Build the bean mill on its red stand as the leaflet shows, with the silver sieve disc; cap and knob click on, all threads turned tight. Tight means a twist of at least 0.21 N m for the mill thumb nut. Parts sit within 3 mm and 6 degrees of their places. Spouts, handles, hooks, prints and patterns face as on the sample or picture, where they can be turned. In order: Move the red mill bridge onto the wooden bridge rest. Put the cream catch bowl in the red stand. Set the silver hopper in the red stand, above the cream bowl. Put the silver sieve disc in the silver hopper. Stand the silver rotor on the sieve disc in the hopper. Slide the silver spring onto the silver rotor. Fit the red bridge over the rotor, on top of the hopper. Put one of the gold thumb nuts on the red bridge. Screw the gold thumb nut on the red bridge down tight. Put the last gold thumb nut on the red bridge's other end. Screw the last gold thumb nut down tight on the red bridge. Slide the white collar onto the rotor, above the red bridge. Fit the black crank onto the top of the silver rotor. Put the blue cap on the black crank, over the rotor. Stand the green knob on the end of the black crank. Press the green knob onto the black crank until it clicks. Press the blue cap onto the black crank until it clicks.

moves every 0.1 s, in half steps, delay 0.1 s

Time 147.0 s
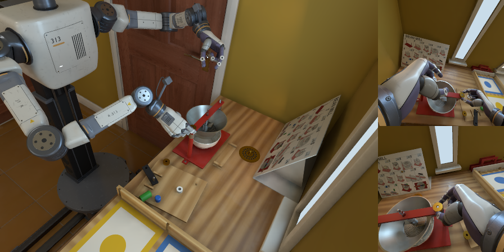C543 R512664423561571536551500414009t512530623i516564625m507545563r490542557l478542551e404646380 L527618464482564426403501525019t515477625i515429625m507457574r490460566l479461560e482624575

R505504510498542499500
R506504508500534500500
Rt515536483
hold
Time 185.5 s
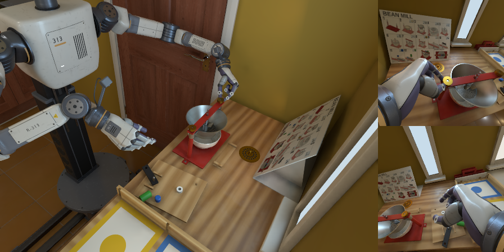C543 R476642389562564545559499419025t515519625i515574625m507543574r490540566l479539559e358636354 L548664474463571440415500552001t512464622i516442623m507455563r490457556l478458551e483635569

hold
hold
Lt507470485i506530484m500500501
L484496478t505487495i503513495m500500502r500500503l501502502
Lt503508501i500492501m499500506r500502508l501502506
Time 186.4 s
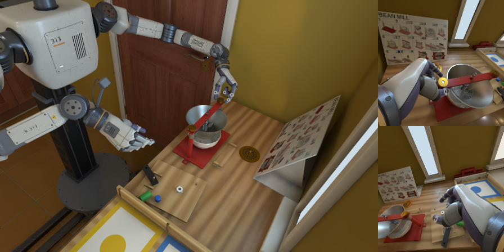C543 R475642388562564545559499419025t515519625i515574625m507543574r490540566l479539559e358636354 L546663470463571440416501554025t515481625i515425626m506456570r490459563l479461559e483635568

Lt500499500i500501500m500500504
L501502504i500502500r500501501
L501502504t499498500r500501501
L501502504m500500501
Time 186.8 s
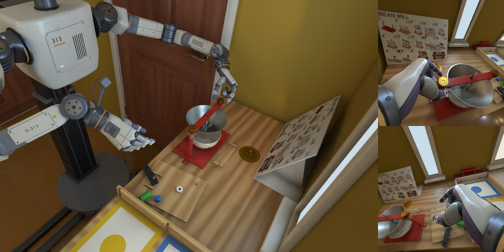C543 R476642389562564545559499419025t515519625i515574625m507543574r490540566l479539559e358636354 L546663471462570440416501554026t516482625i515425626m506456574r490459565l479461559e483635568

hold
hold
hold
L497500501497484501500t500497499i500504499
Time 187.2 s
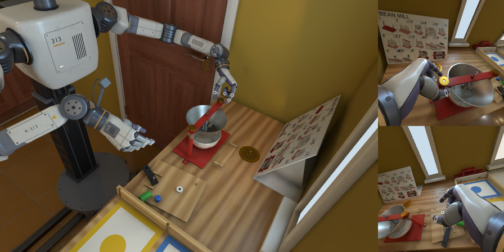C543 R475642389562564545559499419025t515519625i515574625m507543574r490540566l479539559e358636354 L546664472462570440416501554025t515481625i515425626m506456574r490460566l479461559e483635568

L497502501494468500500t500489498i501512498m500500498r500500499l500500499
L493502502491460501500t500495499i501506499m500500499r500500501l501500500
L492502504491460501500t501488498i502511498m500500498r500500498l500500498
L495502503491460501500t500505501i499494501m500500501r500500501l500500501
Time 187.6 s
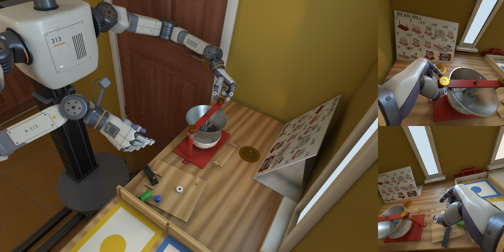C543 R475642389562564545559499419025t515519625i515574625m507543574r490540566l479539559e358636354 L546664472476568430406502535015t515474623i516433624m506456573r490460566l479461559e480633574

L496502501491460501500i499493501l500500501
L494502500491460501500t500508501i498492501
L494500500491460501500t500503500i499497500
L494502500491460501500i500501500
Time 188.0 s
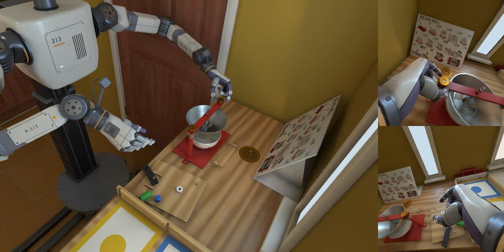C543 R475642389562564545559499419025t515519625i515574625m507543574r490540566l479539559e358636354 L546664472495563423400502508023t515480624i515426625m506456574r490460566l478461560e477631579

L496502501491460501500t500496500i500505500
L496502501491458501500t500489499i501510499m500500499r500500499l500500499
L498500499491462501500t500497500i500503500m500500501r500500499l501500500
L498500499494474500500t501488497i502513497m500500499r500500499l500500499
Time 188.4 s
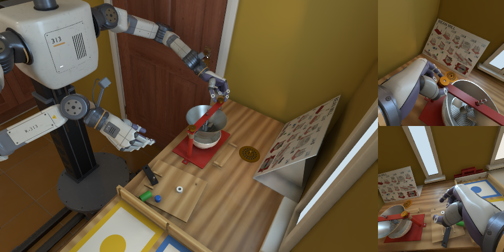C543 R475642389562564545559499419025t515519625i515574625m507543574r490540566l479539559e358636354 L545664472516559421402501480015t515474624i515432625m506456573r490460566l478461559e473640578

Lt500502501i499497501m500500501r500500501l500500501
Lt500503501i499496501
Lt501496499i500504499l501500500
Lt502477494i503523493m500500498r500500497l501500498
